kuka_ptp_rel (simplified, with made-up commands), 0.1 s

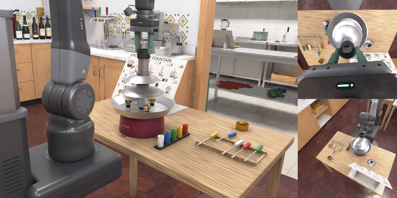R joints -15 8 89 0 84 11, 426 32 1100, 0 0 -100, -8 100 0, 50. Torso joints 399. Base. Camera -366 -697 1219, 72 63 -29, 67 -75 3

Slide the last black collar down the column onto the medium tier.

PTP_REL {A1 0.00, A2 0.50, A3 1.57, A4 0.00, A5 -2.07, A6 0.01}
GRIP(40.0)
